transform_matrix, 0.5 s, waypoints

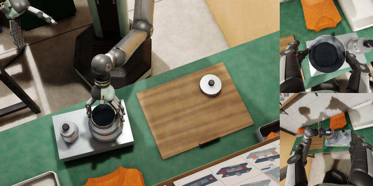R 482 -160 498, 66 57 -50, 44 -82 -37, 126, tips 0 -75 145, 23 74 147, 0 74 147, -23 74 147. L 703 68 230, 61 -1 -79, -1 -100 1, 90, tips 0 57 145, 23 -78 145, 0 -51 147, -23 -78 145. Base. Camera 1100 238 1642, -33 -2 -94, -3 100 -1
right matrix: 0.617 0.436 0.656 0.482 -0.023 -0.823 0.568 -0.160 0.787 -0.365 -0.497 0.498; gripper: 0.126; thumb: 0.000 -0.075 0.145; index: 0.023 0.074 0.147; middle: 0.000 0.074 0.147; ring: -0.023 0.074 0.147
left matrix: 0.793 -0.008 0.609 0.703 -0.003 -1.000 -0.010 0.068 0.609 0.006 -0.793 0.230; gripper: 0.090; thumb: 0.000 0.057 0.145; index: 0.023 -0.078 0.145; middle: 0.000 -0.051 0.147; ring: -0.023 -0.078 0.145
base: 0.000 0.000 0.000

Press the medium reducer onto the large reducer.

right matrix: 0.616 0.436 0.656 0.481 -0.022 -0.823 0.568 -0.159 0.787 -0.364 -0.497 0.498
left matrix: 0.793 -0.008 0.609 0.703 -0.003 -1.000 -0.010 0.068 0.609 0.006 -0.793 0.204; gripper: 0.075; thumb: 0.000 0.016 0.140; middle: 0.000 0.006 0.130
